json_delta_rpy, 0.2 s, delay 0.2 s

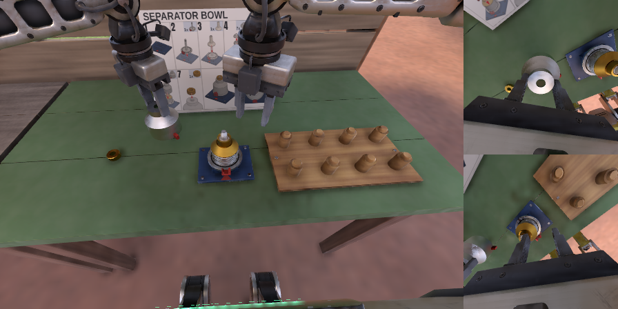R 416 -60 174, 1 0 -100, -50 -87 0, 45. L 491 162 148, 0 0 -100, -66 -75 0, 48. Base. Head -3 52. Camera 116 -3 424, 62 -3 -78, -4 -100 0

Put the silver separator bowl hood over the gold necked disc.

{"right": {"position": {"x": -1.9, "y": -44.1, "z": 1.0}}, "left": {"position": {"x": -13.3, "y": -27.6, "z": 22.4}, "rotation": {"roll": 0.1, "pitch": -0.1, "yaw": -7.9}, "grip": 0.35}}
